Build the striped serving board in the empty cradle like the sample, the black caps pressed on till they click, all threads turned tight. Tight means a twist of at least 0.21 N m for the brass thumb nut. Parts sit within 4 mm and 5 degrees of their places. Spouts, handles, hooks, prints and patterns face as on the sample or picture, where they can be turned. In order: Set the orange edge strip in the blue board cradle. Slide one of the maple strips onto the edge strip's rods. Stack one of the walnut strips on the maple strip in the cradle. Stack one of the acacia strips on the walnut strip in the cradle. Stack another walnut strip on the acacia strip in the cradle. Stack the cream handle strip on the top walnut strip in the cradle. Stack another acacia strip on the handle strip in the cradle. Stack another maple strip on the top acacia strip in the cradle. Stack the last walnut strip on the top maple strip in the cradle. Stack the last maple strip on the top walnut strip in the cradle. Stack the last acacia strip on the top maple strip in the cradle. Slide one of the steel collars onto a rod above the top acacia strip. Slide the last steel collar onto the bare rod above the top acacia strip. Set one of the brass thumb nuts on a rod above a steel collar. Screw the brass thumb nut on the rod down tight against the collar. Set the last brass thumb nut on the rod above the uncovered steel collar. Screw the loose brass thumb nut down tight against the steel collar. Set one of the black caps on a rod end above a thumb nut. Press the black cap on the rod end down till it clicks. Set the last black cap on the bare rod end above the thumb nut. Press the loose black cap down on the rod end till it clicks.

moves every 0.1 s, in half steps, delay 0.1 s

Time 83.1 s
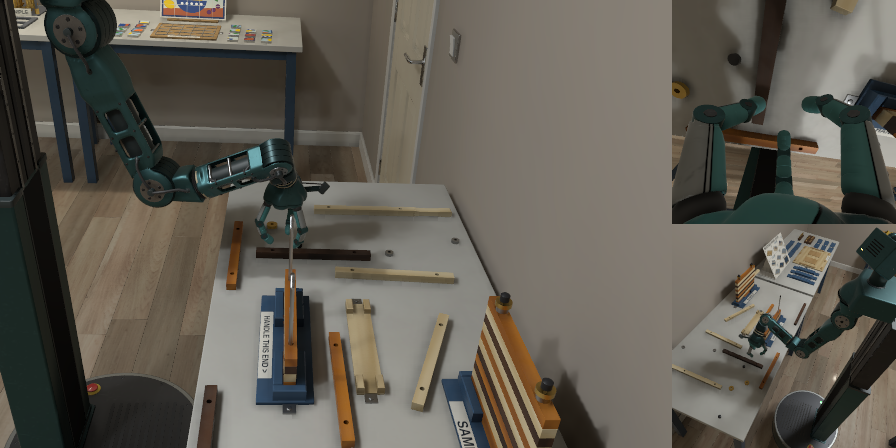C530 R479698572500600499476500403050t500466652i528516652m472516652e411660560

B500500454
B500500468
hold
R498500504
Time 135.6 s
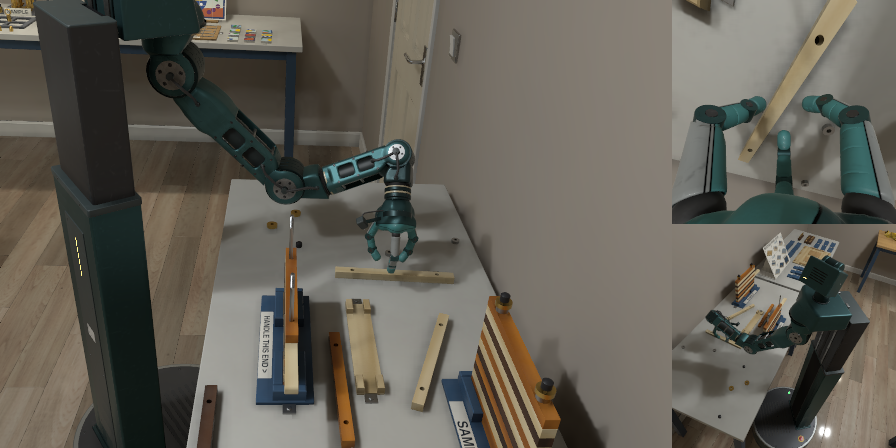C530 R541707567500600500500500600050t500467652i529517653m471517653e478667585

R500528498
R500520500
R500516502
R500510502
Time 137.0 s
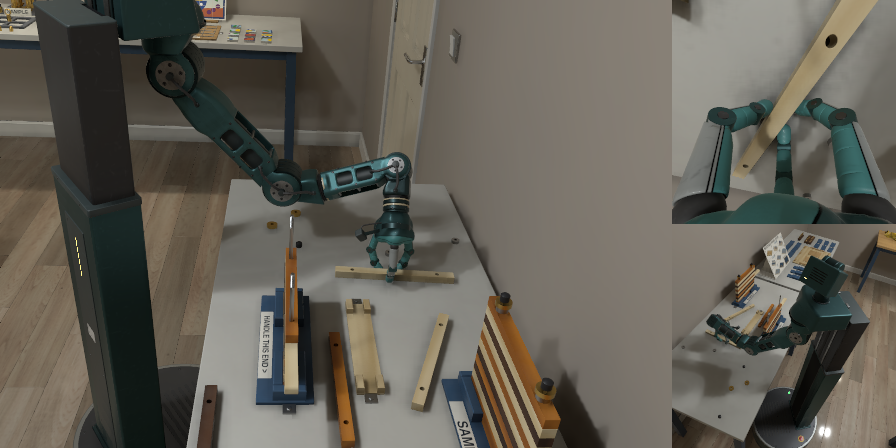C530 R541714567500600500500500600029t500476653i519511652m481511652e476669585

Rt500514493
R500490500t500517493i487493494m512493494
R500474500i488493494m512493495
R500452496500496500500t500517493
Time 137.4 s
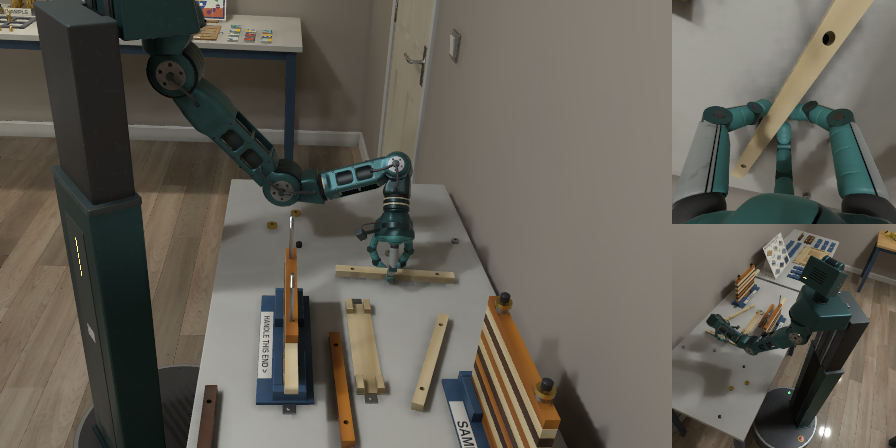C530 R541712567500600500500500600021t500474652i513508649m487508648e477669585

R499428490500490500500
R498410478500480500500
R496398460502464500500
R497398450502452500500
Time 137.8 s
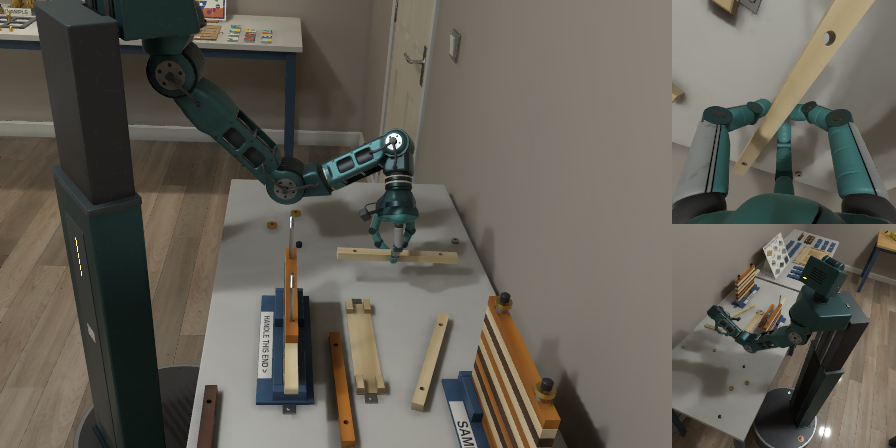C530 R541696564500600500488500599020t500474653i512507649m488507649e479667584

R497408448500450500500
R495424454498456500500
R496438464498464500500
R499454474500472500500
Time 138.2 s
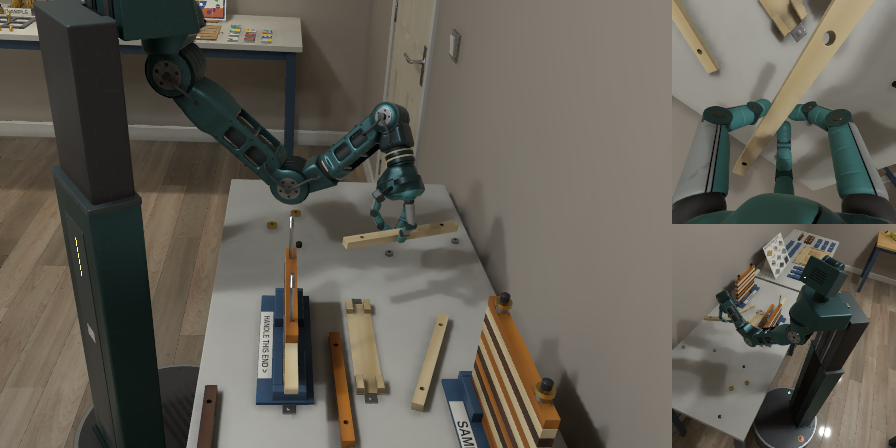C530 R540677553500600500455500589019t500474653i512507649m488507649e482663577

R498468482500482500500
R499482490500490500500
R499492494
hold
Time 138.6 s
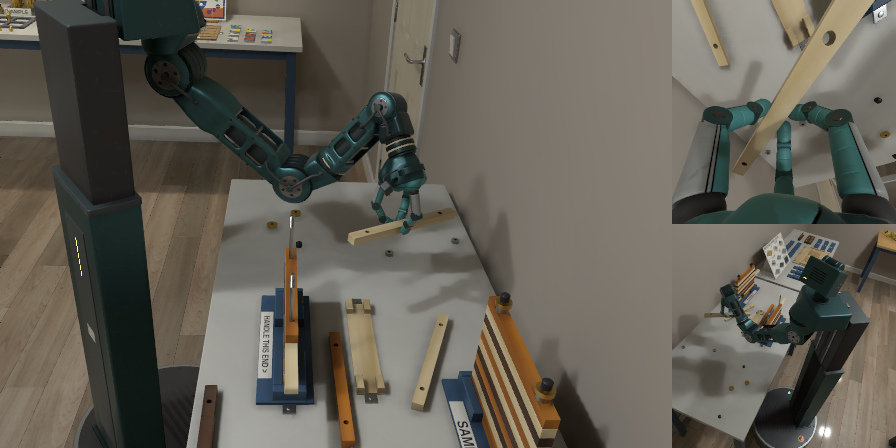C530 R540670549500600500444500583019t500474653i512507649m488507649e484660573

hold
hold
B498500502
B494500508
B487500518
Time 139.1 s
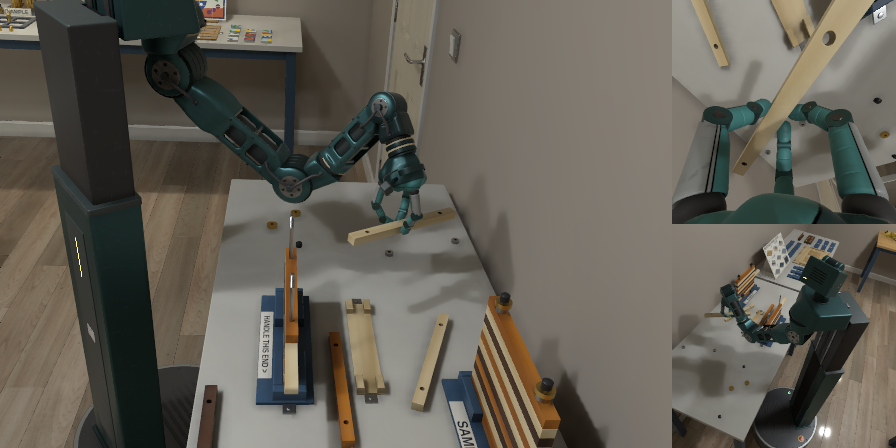C530 R540671549500600500444500583019t500474653i512507649m488507649e484659573

B480499528
R496498500 B473499537
B467499544
R498498500 B462498551
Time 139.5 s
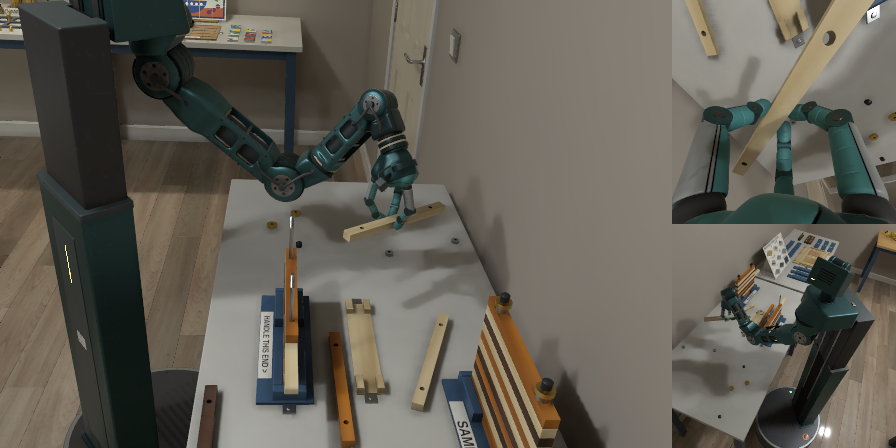C530 R535671556500600500438500578019t500474653i512507649m488507649e477659574

B457498559
R498498500500498500500 B452497564
B448497569
R498498498 B446496573
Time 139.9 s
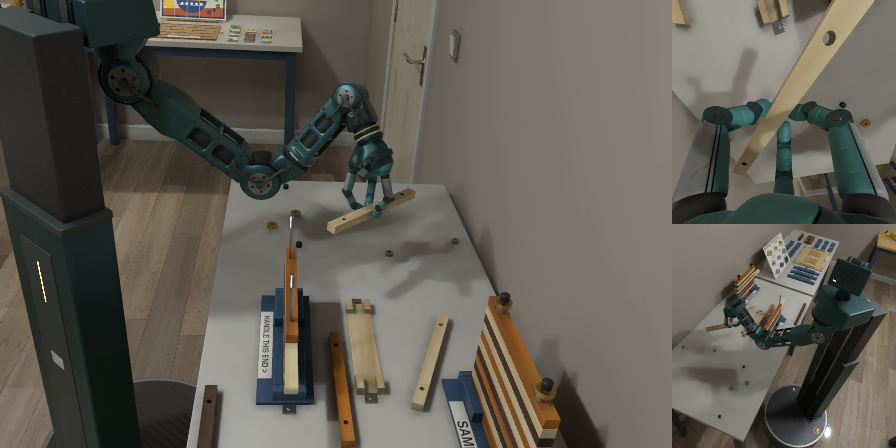C530 R522671567500600500425500566019t500474653i512507649m488507649e462660575

B444496576
B442495579
B441495579
B441495578
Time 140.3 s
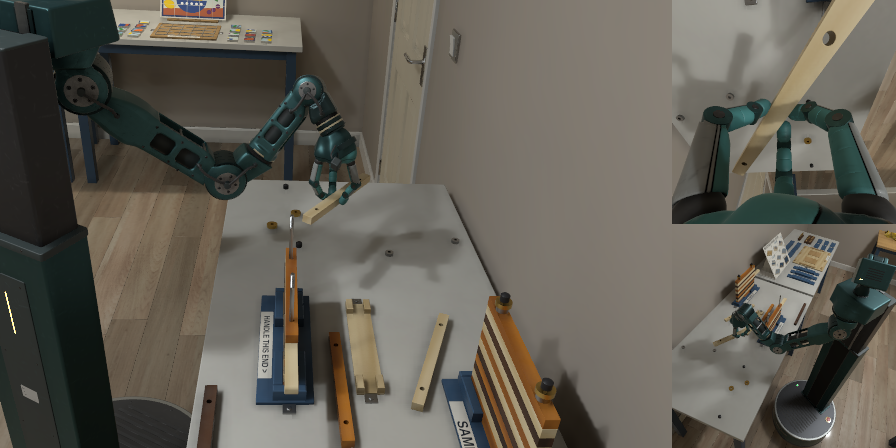C530 R499671579500600500410500543019t500474653i512507649m488507649e437660570

R500500498 B442496576
B443496575
B446496572
B450496567
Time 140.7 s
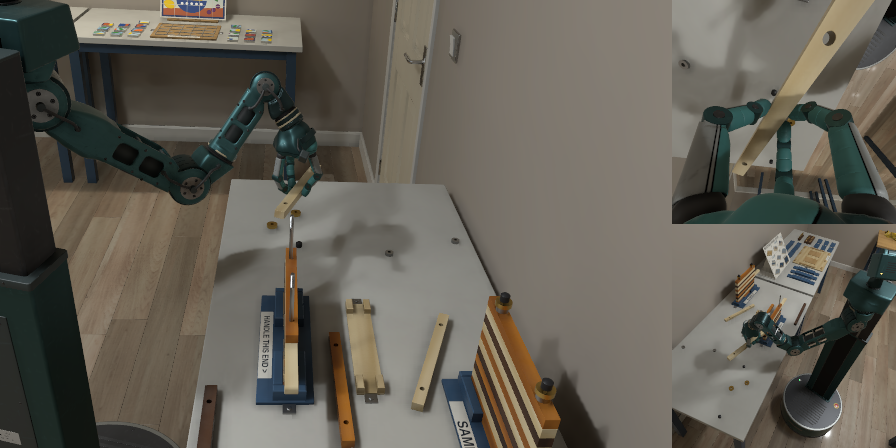C530 R480671583500600500403500523019t500474653i512507649m488507649e423660563

B454497562
B458497555
R502500500 B464497548
B469498540
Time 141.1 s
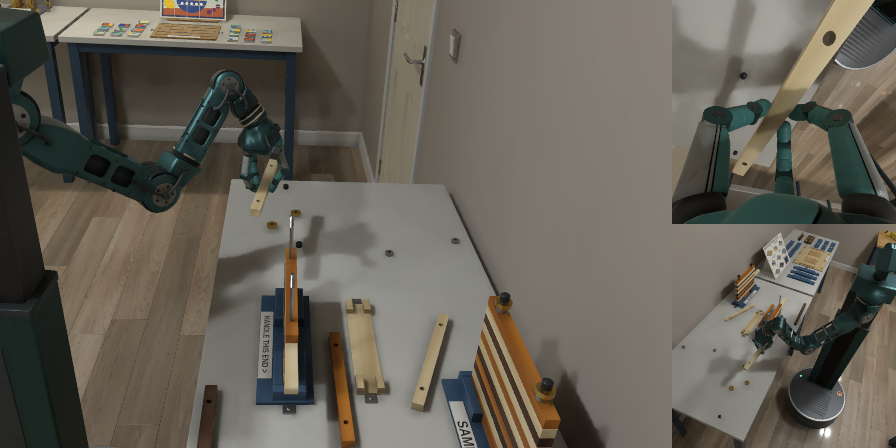C530 R461670584500600500400500504019t500474653i512507649m488507649e409660553

R502500502 B476498530
B482499523
B488499515
R502502502500502500500
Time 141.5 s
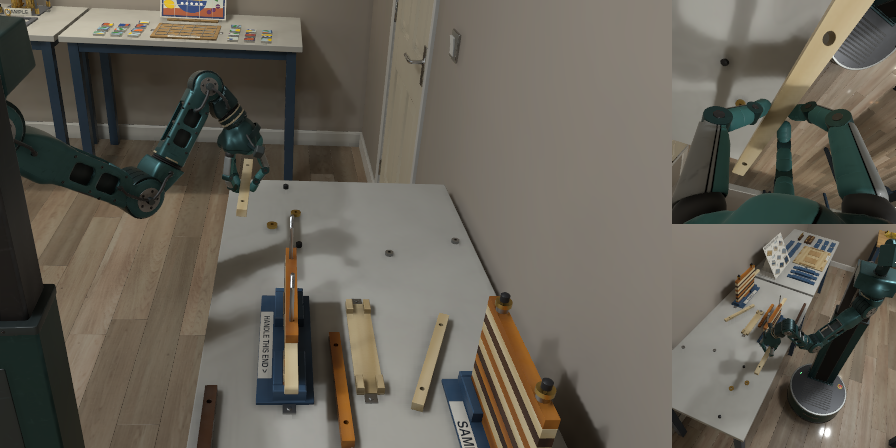C530 R452670582500600500400500493019t500474653i512507649m488507649e403660546

B495499502
R500500502 B488499502
R498498498 B477499502
B468499498
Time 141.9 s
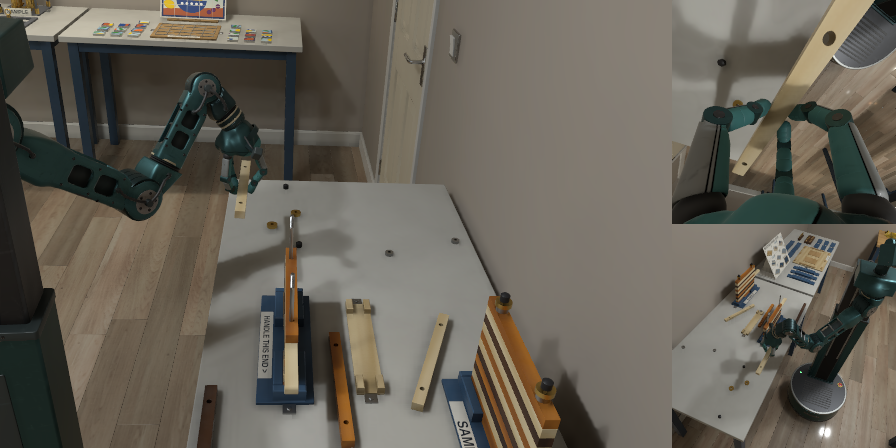C530 R451671581500600500400500492019t500474653i512507649m488507649e403659543

B459499494
B451500493
B445500493
B440500494
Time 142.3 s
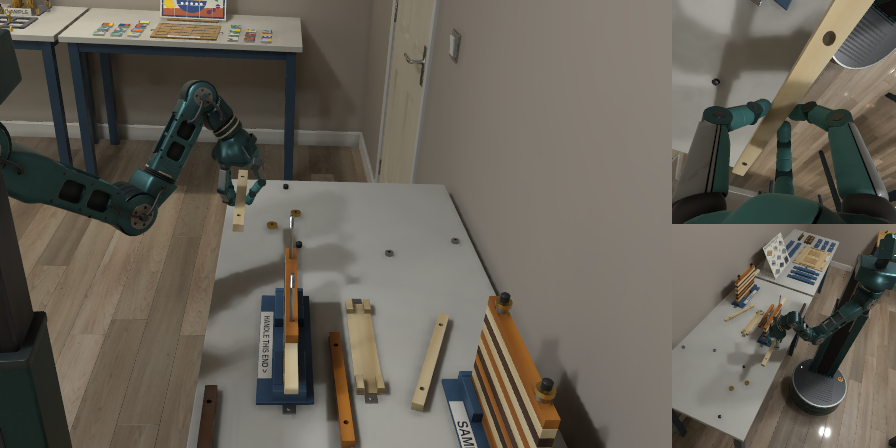C530 R453671560500600500400500492019t500474653i512507649m488507649e406660520

B436501494
B433501494
B432501495
B433501497
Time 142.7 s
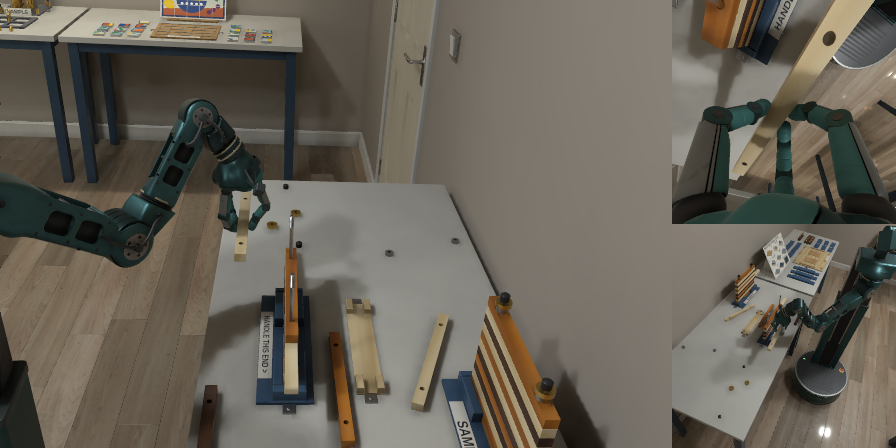C530 R457671535500600500400500492019t500474653i512507649m488507649e409660498

B435501497
B438501498
B444501498
B450501499
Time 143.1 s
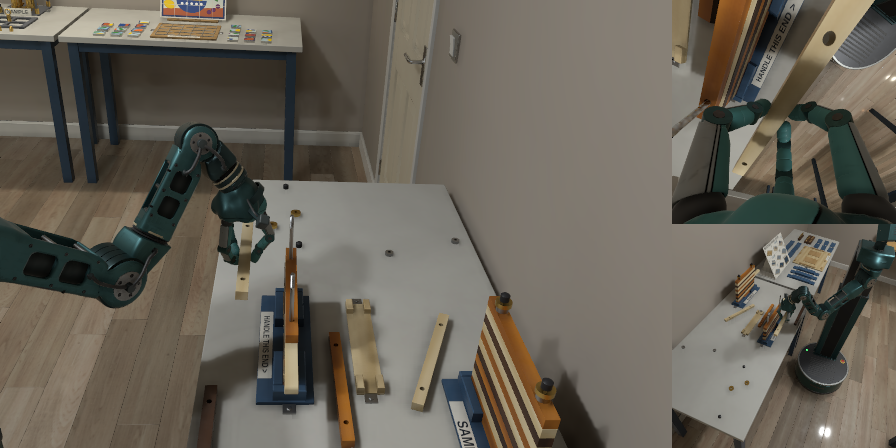C530 R462670506500600500400500493019t500474653i512507649m488507649e414660469

B457501500
B465501501
B474501501
B483501502
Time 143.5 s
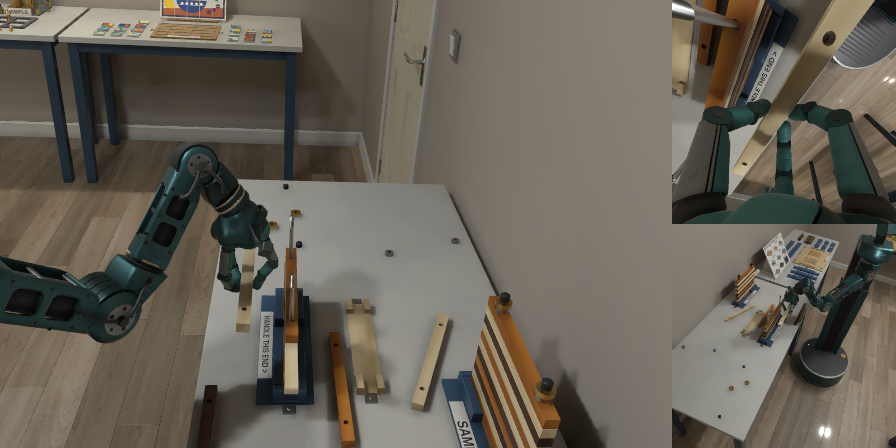C530 R465670486500600501400500493019t500474653i512507649m488507649e417660450

B493501502
hold
hold
hold
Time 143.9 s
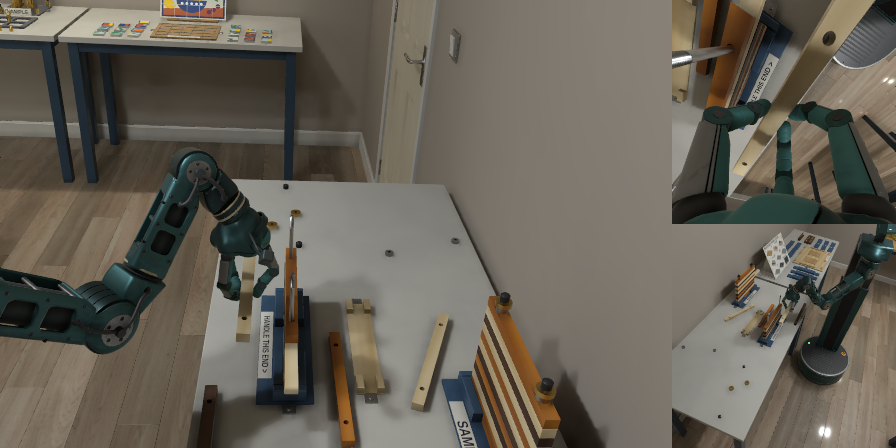C530 R465670482500600501400500493019t500474653i512507649m488507649e417660445

hold
hold
R507484505 B500500500
R514466517500500498500
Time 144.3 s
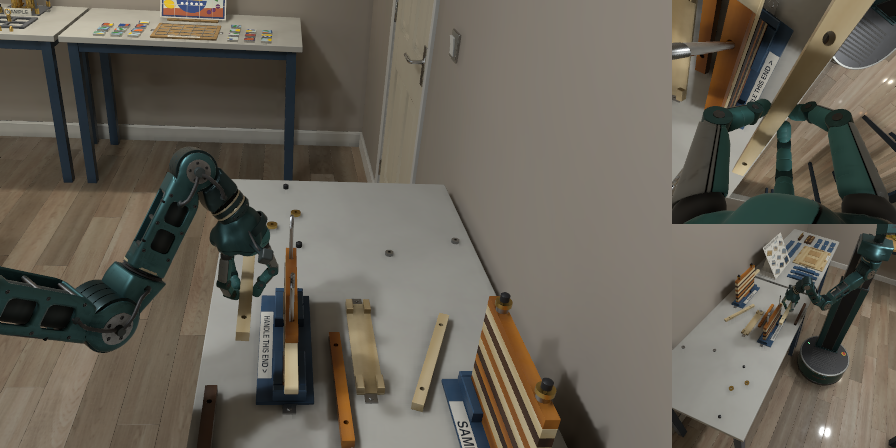C530 R465671482500600500400500493019t500474653i512507649m488507649e417660446

R525444526
R535428533500500496500
R540418536502502496500
R538418536502502496500
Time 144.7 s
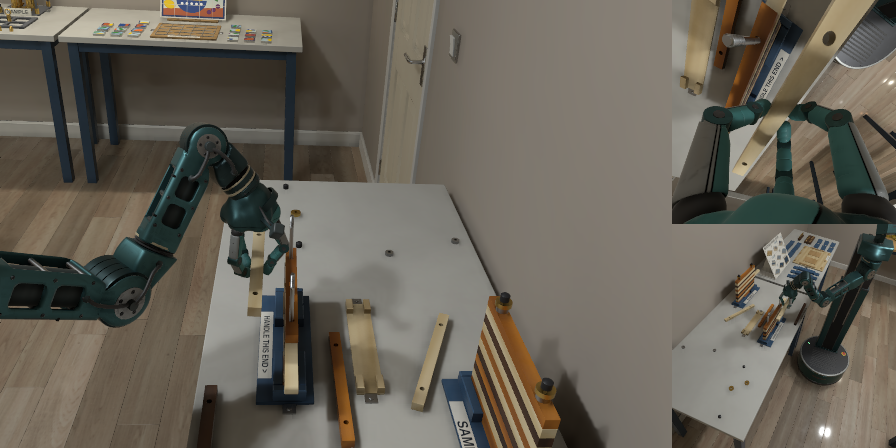C530 R472657489502600500400502493019t500474653i512507649m488507649e424644453

R535430533502500496500
R529452527502500496500
R520480520
R513506513500500496500
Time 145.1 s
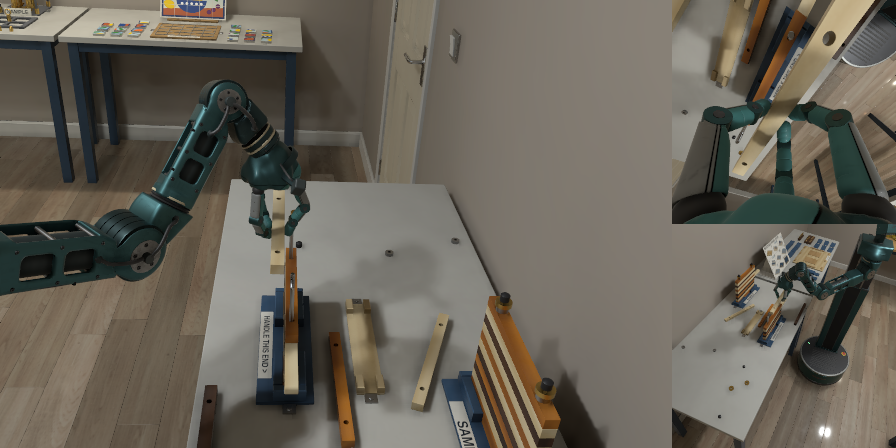C530 R479645495504600500400504493019t500474653i512507649m488507649e427633457

R507520507
R500524502
R500516500502500500500
hold
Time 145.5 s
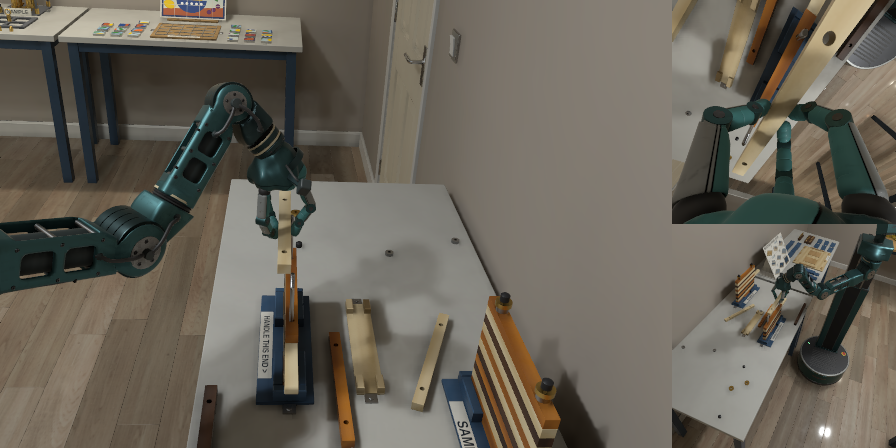C530 R480648497505600500400505493019t500474653i512507649m488507649e427633457

hold
hold
R500500500
R504502502
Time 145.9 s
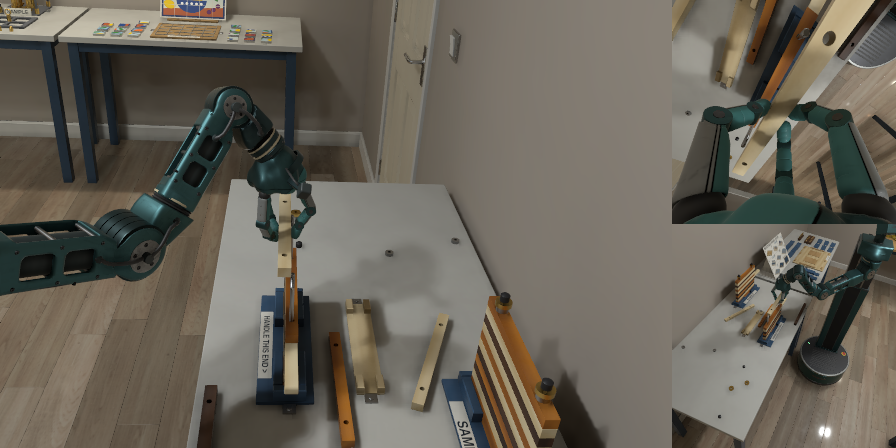C530 R481649497505600501400505493019t500474653i512507649m488507649e427634457

R510504501502500500500
R510504501
R510504501502500500500
R510504501504500498500
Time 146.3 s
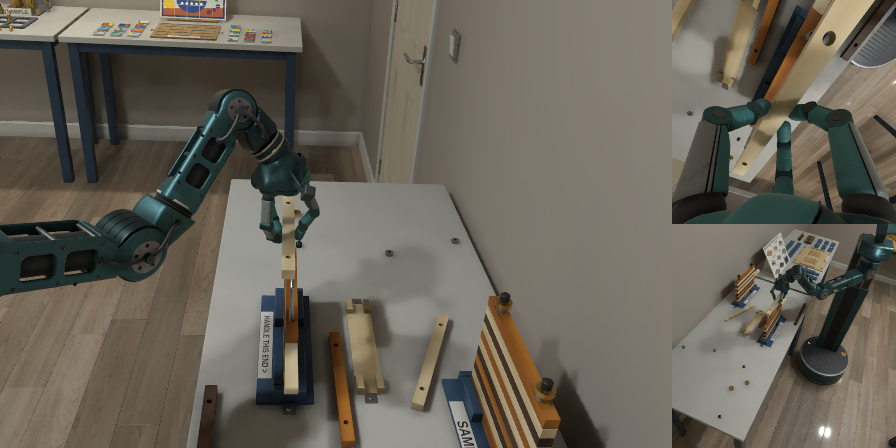C530 R482650497505600502400505494019t500474653i512507649m488507649e427634456

R510504499
R506506499
R502508500
R500510500
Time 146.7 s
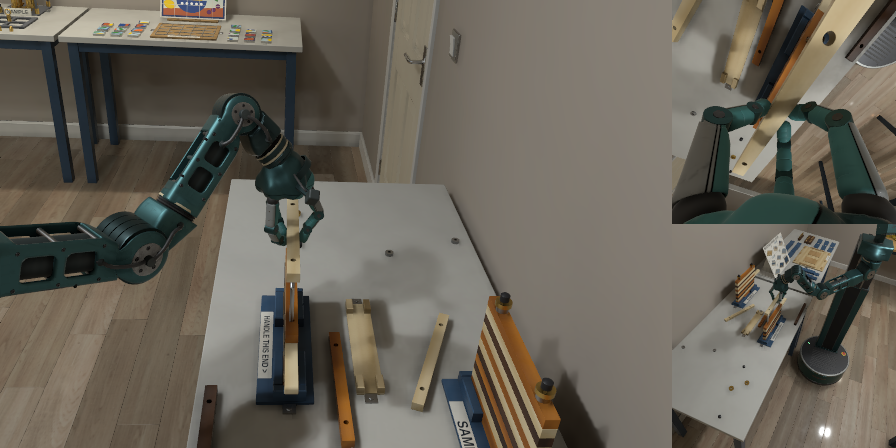C530 R484651497506600503400506494019t500474653i512507649m488507649e428635455

R500510500
R498510500
R498510500
R500510500
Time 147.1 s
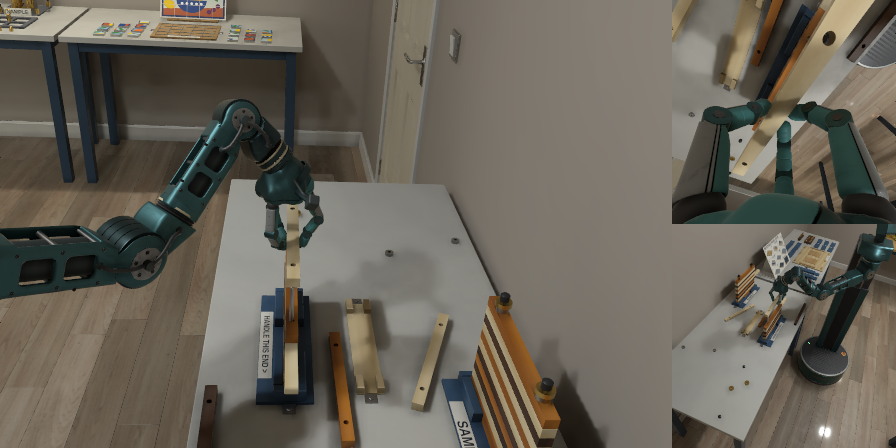C530 R484654497506600503400506494019t500474653i512507649m488507649e427636455

R500510500
hold
hold
hold
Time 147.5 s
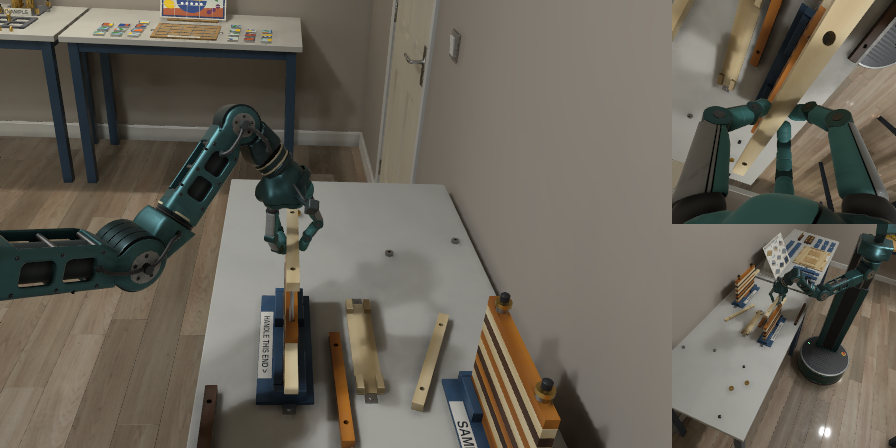C530 R484655497506600503400506494019t500474653i512507649m488507649e427637455

hold
R500512500
R500528500
R500546498
R500558498
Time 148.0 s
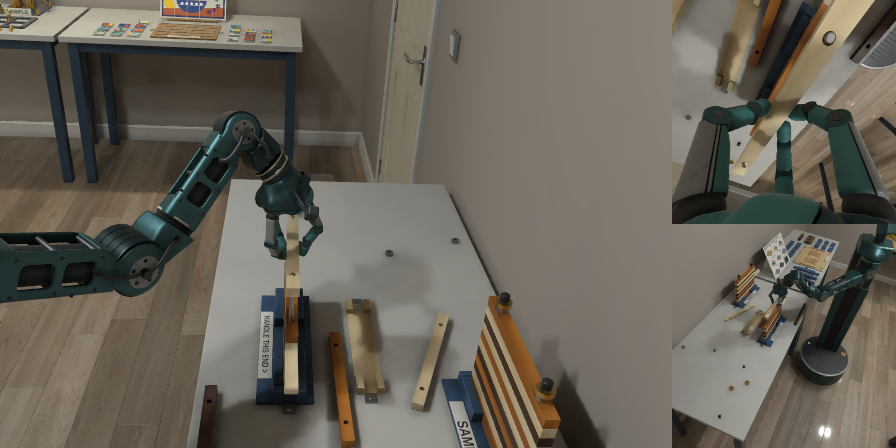C530 R484661497506600503400506494019t500474653i512507649m488507649e426641453

R500562500
R498558500
R498546500
R500534500
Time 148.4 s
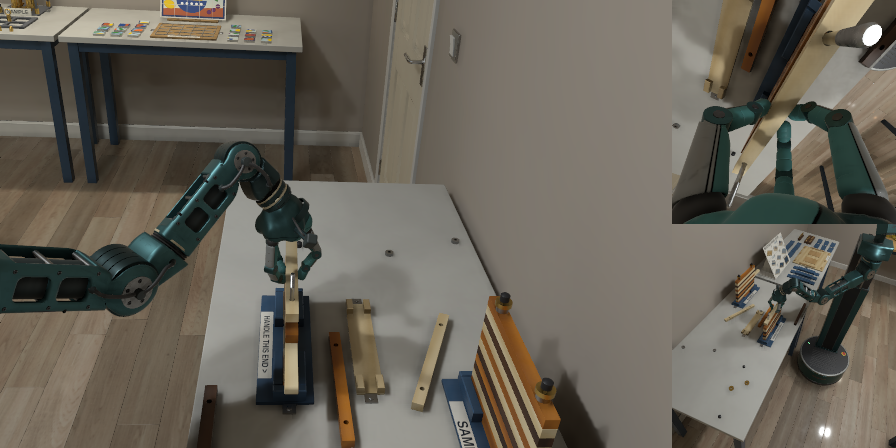C530 R484672497506600503400506494019t500474653i512507649m488507649e424646451

R500524500
R500516498
R500508500
hold
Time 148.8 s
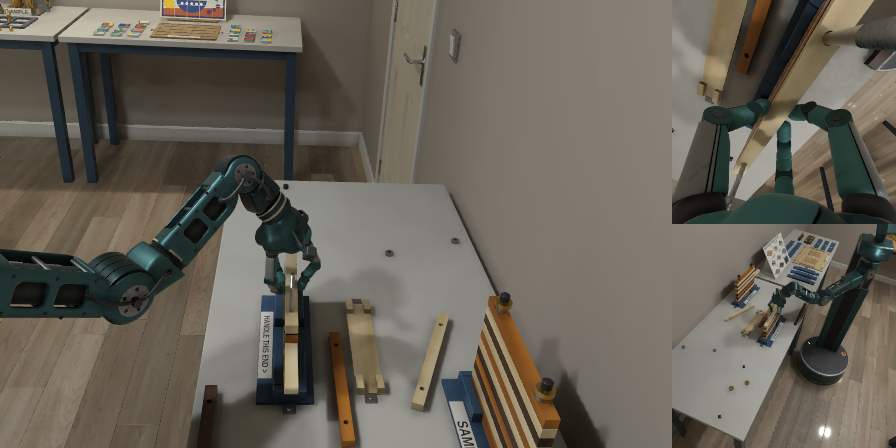C530 R484677497506600503400506494019t500474653i512507649m488507649e423649450

hold
hold
Rt500509497i495497497m505497497
Rt500501500i499500500m501500500
Rt500499500i501501500m499501500
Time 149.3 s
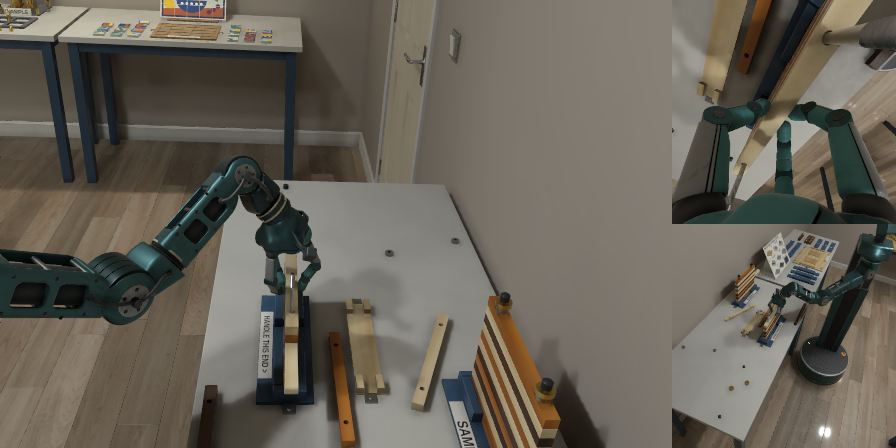C530 R484677497506600503400506494020t500473653i512507649m488507649e423649450

Rt500499499i502501500m498501500
Rt500499499i502501500m498501500
Rt500498499i503502500m497502500
Rt500492500i513507502m487508502
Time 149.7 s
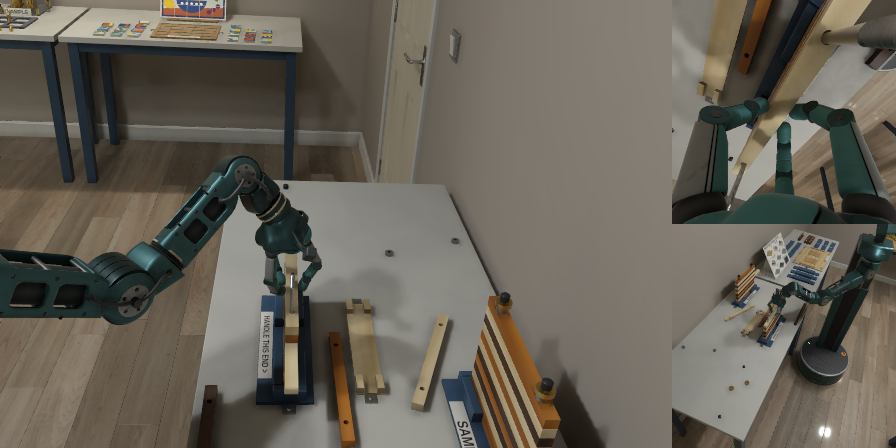C530 R484677497506600503400506494025t500470652i514508649m486508649e423649450

Rt500493500i513508502m487508502
Rt500497500i511506502m489506502
Rt500502500
R500490500i503502501
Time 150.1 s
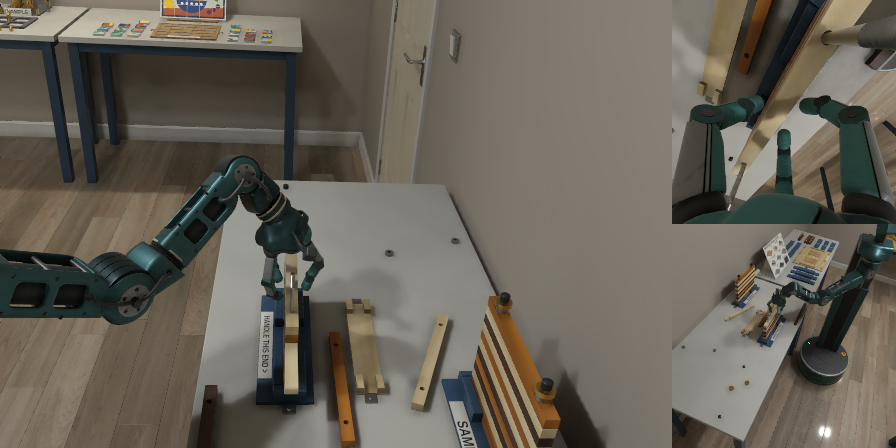C530 R484677497506600503400507494048t500464652i526515651m473515651e423649450

R500476500m498501501
R496464496
R491458493500498500500
R480464486500496500500
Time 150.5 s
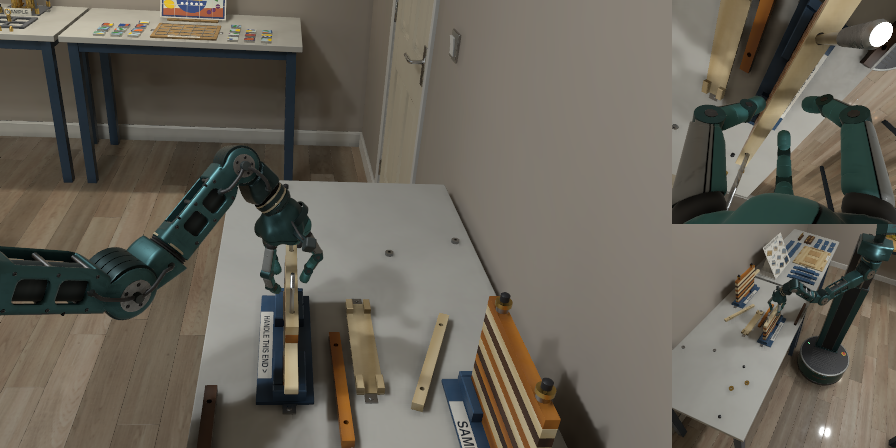C530 R484672497506600503400507493050t500467653i528516652m471516652e424648451

R467480475498494500500
R452502461496492500500
R436516444496490500500
R430528429496490500500
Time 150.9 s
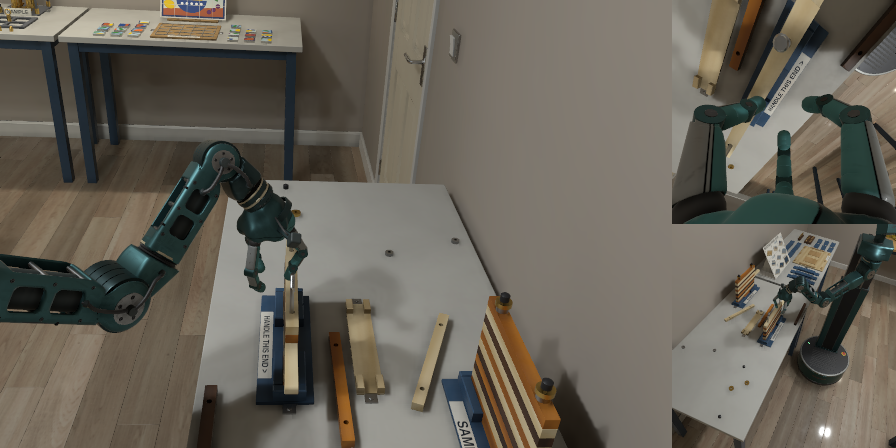C530 R473669488507600502401507487050t500467653i529516652m471517652e419657447

R433536414496490500500
R446540403496494502500
R461544395498500504500
R473544390498504504500
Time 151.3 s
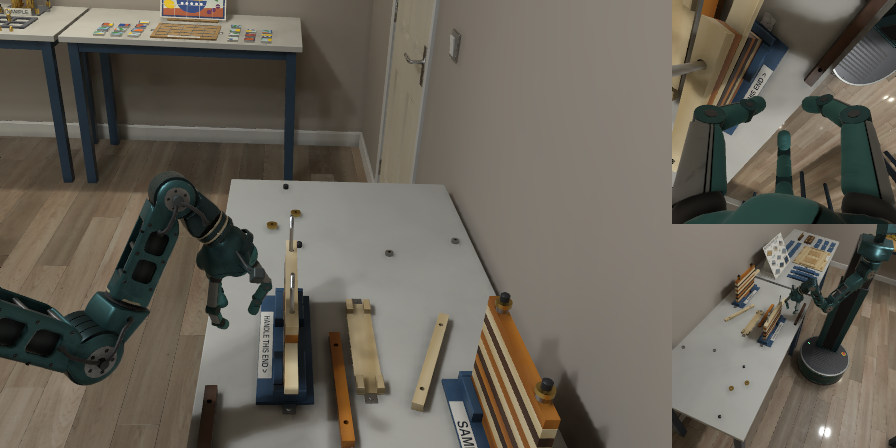C530 R462676471507600501402507483050t500467653i529516652m471517653e413669438

R479544388498506504500
R483542389498508504500
R485540393499508506500
R486538403499506506500
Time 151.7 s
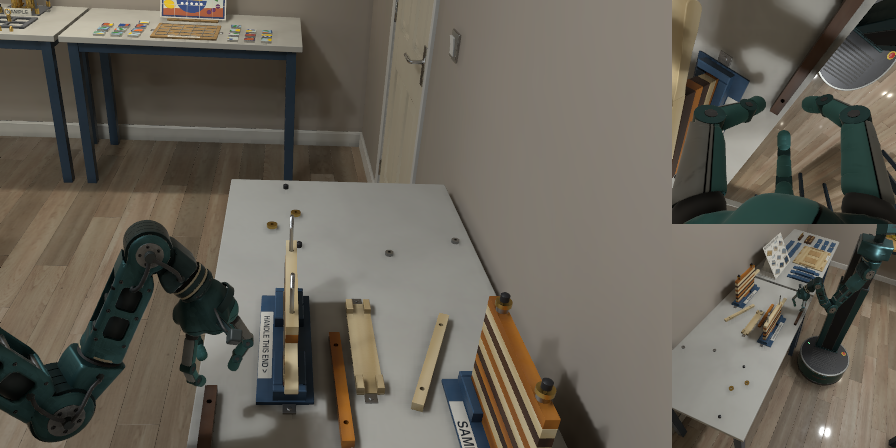C530 R457686446504600501401504488050t500467653i529516652m471517653e406680421

R490536417498506504500
R494538438498506504500
R496544460
R498544480
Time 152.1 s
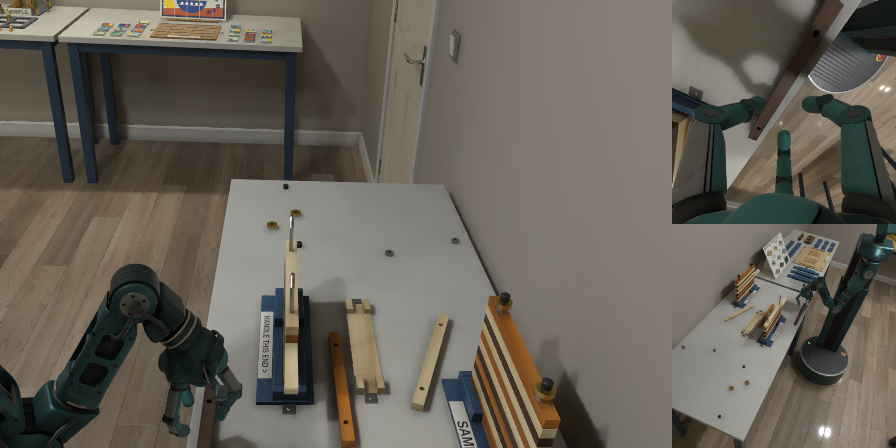C530 R455694430500600501400500492050t500467653i529516652m471517653e399686409

R499534494
R500520500
R500508500
R500502500
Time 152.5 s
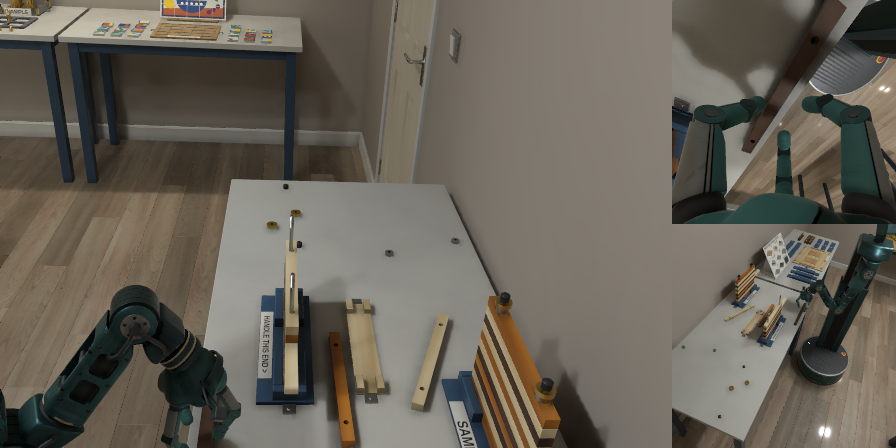C530 R455701428500600500400500492050t500467653i529516652m471517653e394688405

hold
hold
R500512502
R500526502
R498536502
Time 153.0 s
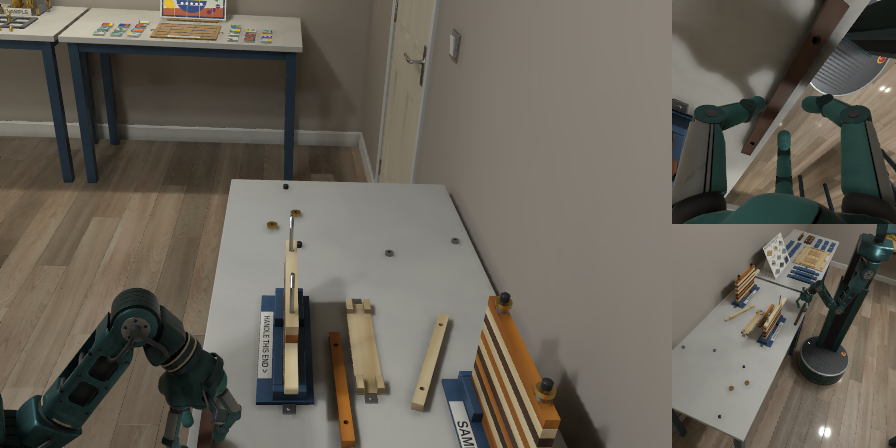C530 R455704428500600500400500492050t500467653i529516652m471517653e392689404

R498540502
R500534500
R500526500
R500522500
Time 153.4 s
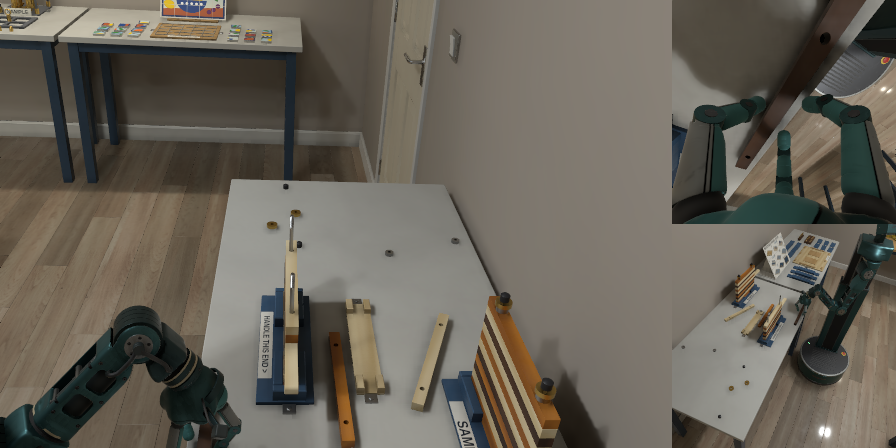C530 R455710429500600500400500492050t500467653i529516652m471517653e388689403

R500516500
R500508500
hold
hold
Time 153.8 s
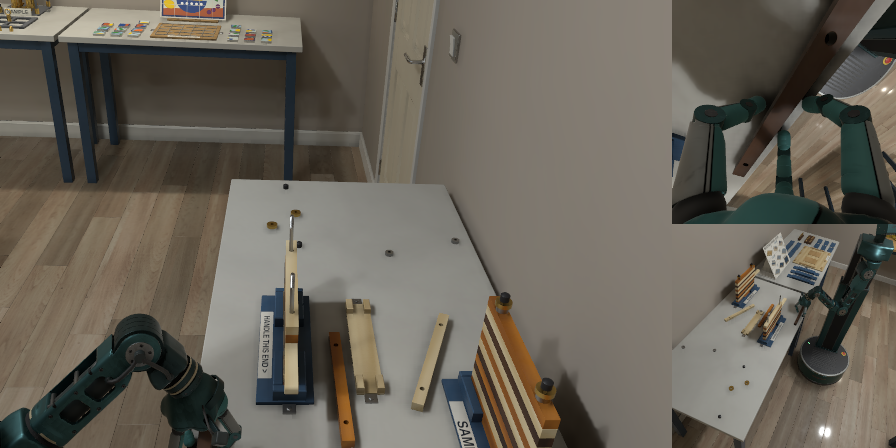C530 R455713429500600500400500492050t500467653i529516652m471517653e386690402

hold
Rt500506500i496498500m505497500
Rt500511500i491495500m510494500
Rt500512500i490494500m511494500
Rt500512500i490494500m511494500
Rt500501499i497498500m501499499
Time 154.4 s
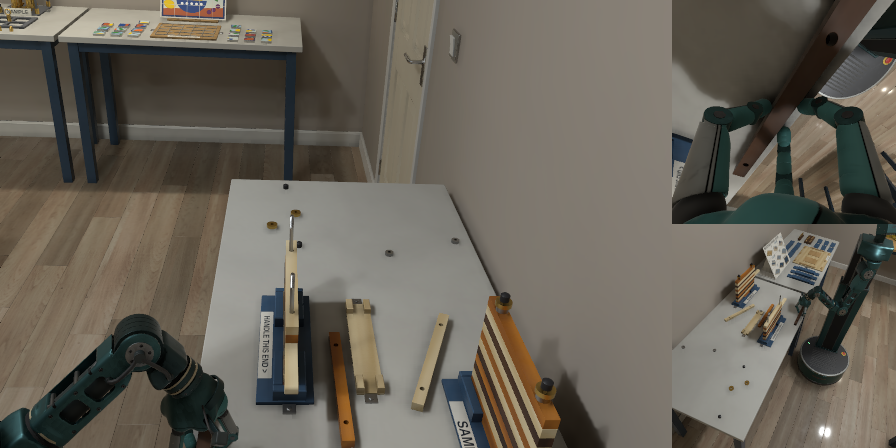C530 R455713429500600500400500492031t500476653i521512653m480512653e386690402

Rt500506497i494497497m507496496
Rt500512494i487493493m514492492
Rt500517492i484490490m518490490
R500490500t500518492i486492492m515491492
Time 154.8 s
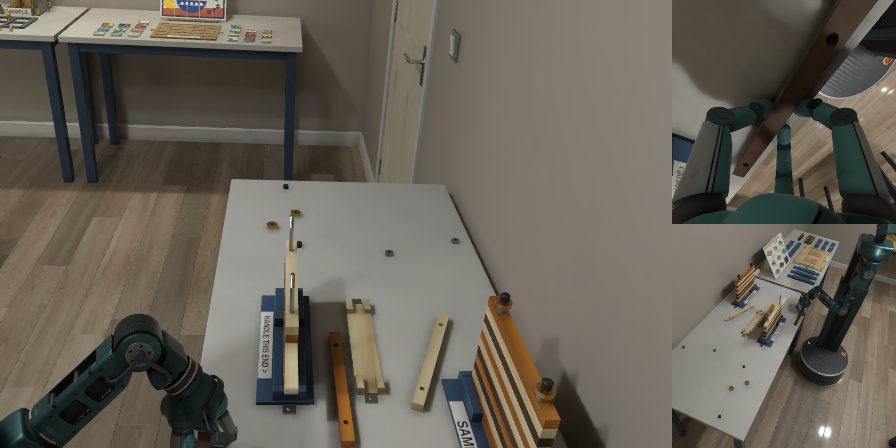C530 R455713429500600500400500492026t500476653i518510651m483510651e386690402

R500474500t500517492i490493494m512492493
R501454508i492494495m510493494
R504436522i492494496m509493495
R509426545500498500500i493493496m509492495
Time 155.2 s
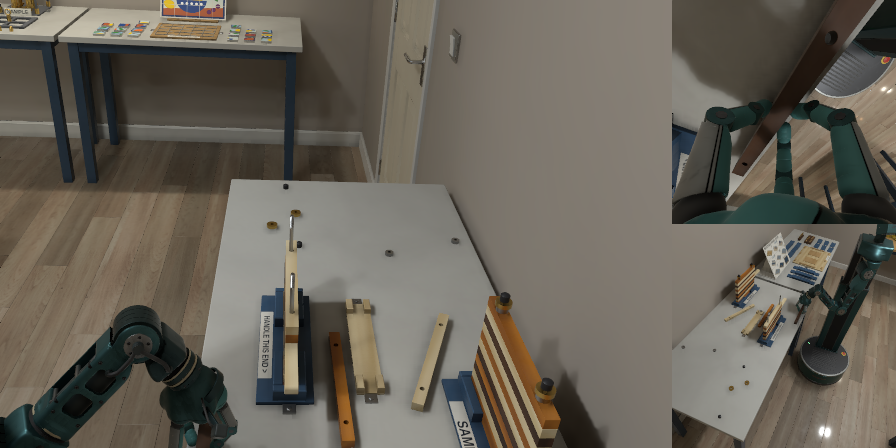C530 R455708429501600500400501492022t500475653i515509650m486508650e389689403

R513422573500496498500t500518492i493493496m509492495
R517422591500494496500i493492496m508491495
R518422597500494496500i493492496m508491495
R518422599499496494500i494492496m508491495
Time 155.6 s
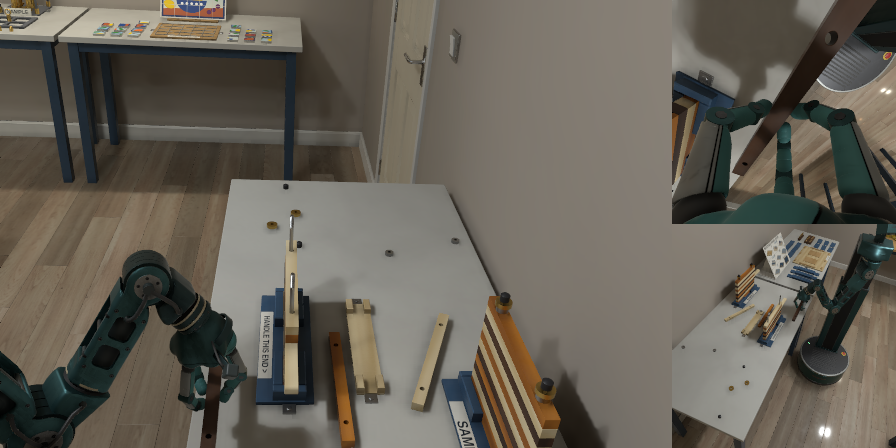C530 R458689446503600500401503489022t500475653i515508650m486508650e406681421

R518422597501496492500i494491496m507490495
R520418594501496492500i494491496m507490495
R523416590501498492500i495490496m507489495
R529414588501500494500i495490496m506489495
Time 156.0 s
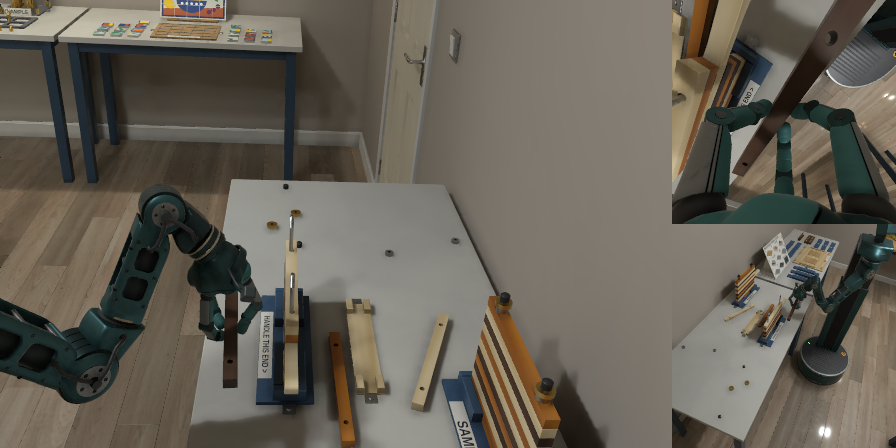C530 R462674465508600500401507486022t500475653i515508650m486508650e413671435

R537414585502502500500i495490496m506489495
R542416578502506504500t500519491i496490496m506489495
R547420572503508506500i496490496m505489495
R544432562502506504500i496490496m505489495
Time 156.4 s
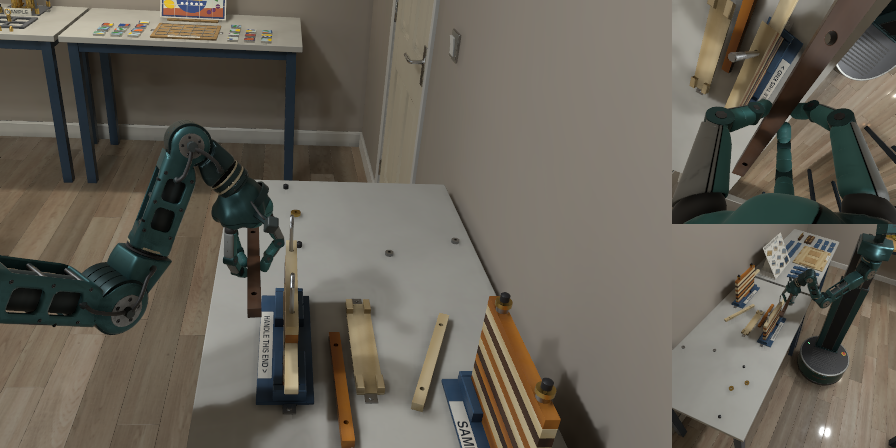C530 R470655484508600500401508488022t500475653i515508650m486508650e421651451

R539448550502506502500i497490496m505488495
R530474535502504502500i497490496m504488495
R523500526i498490496m504488495
R516518516502502500500i498489497m504488496
